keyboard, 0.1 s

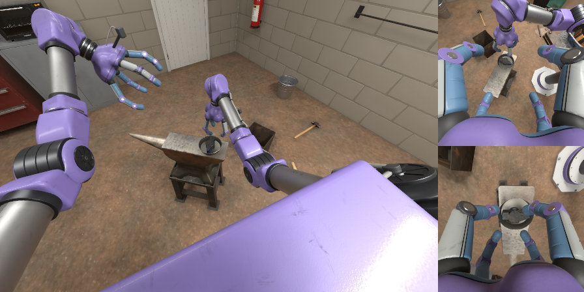R -6 662 638, 1 100 1, -84 2 -54, 72, tips 0 -46 179, 46 0 179, 0 46 179, -46 0 179. L -269 352 567, 70 71 10, 62 -54 -57, 150, tips 0 85 179, 85 0 179, 0 -85 179, -85 0 179. Camera 823, 0 79 62, 100 0 0

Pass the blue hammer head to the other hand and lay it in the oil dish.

R> d4 r5 L> x1
